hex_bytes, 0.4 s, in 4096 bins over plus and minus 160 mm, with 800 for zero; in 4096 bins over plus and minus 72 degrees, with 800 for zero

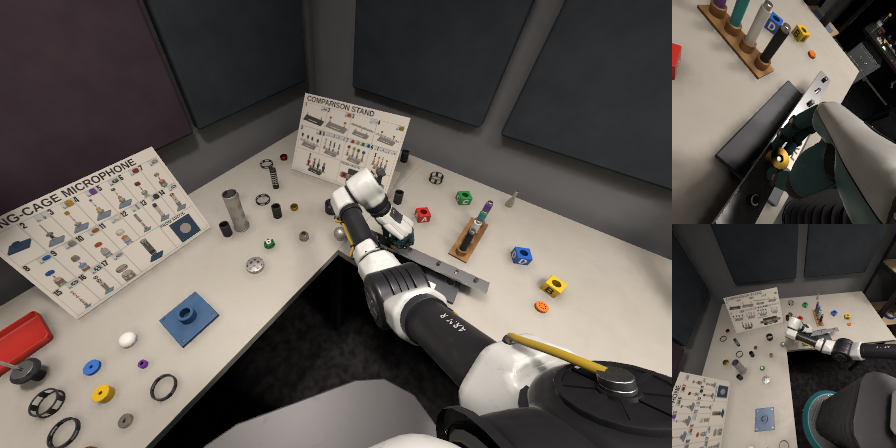R 174 652 511, 0 100 0, 94 0 -35, 22, tips 16 27 125, 24 64 126, 6 64 125, -10 43 56, -22 42 51. Base. Head -18 48. Camera 736, 0 75 66, 100 0 0

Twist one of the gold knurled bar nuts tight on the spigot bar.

8078067DE7F97FD56D9B47FF7998048048758027FE8648038027E98388077E8831800800800800800
